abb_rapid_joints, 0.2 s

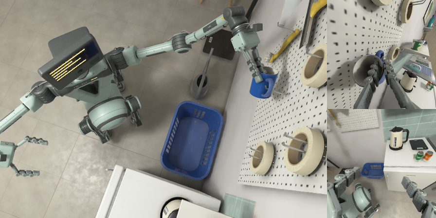R joints 106 68 -45 99 -55 92 17, 450 -244 1182, 43 70 -57, 67 -67 -32, 116. L joints 133 59 -54 45 -98 80 3, 572 603 1385, 98 -12 -13, -5 -92 40, 12. Torso joints 223. Camera 722 160 2181, -23 11 -97, 44 90 0
T_ROB_R: MoveAbsJ [105.9,68.4,-44.6,99.3,-55.2,92.1,17.1], vmax, fine, tool0;
T_ROB_R: g_MoveTo 116.0;
T_ROB_L: MoveAbsJ [133.0,58.8,-53.5,44.7,-98.3,79.6,2.6], vmax, fine, tool0;
T_ROB_L: g_MoveTo 12.0;
Set_torso [222.7];

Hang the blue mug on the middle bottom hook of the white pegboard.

T_ROB_R: MoveAbsJ [105.9,68.4,-44.6,99.2,-55.1,92.1,17.1], vmax, fine, tool0;
T_ROB_L: MoveAbsJ [125.2,64.4,-50.5,52.8,-93.6,71.7,6.2], vmax, fine, tool0;
T_ROB_L: g_MoveTo 0.4;
